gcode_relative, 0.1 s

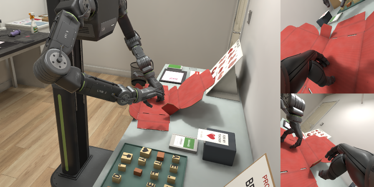R 411 -153 909, 40 45 -80, 53 59 60, 39, tips 13 13 105, 18 65 105, 4 65 105, -11 66 102, -23 68 92. L 368 54 815, 0 0 -100, -91 42 0, 36, tips 12 -16 104, 17 -63 105, 4 -65 105, -11 -66 102, -24 -68 92. Base. Camera 590 -1135 1430, -22 87 -44, 96 27 5

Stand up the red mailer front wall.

T1 G91 G1 X6.4 Y-1.8 Z-1.2 A-2.6 B2.7 C-0.8 S39.4
T2 G91 G1 X-1.0 Y4.4 Z4.1 A-0.3 B0.0 C0.1 S39.5
T2 M100 (thumb) 0.1 2.0 -0.1
T2 M100 (index) -0.4 -1.3 0.0
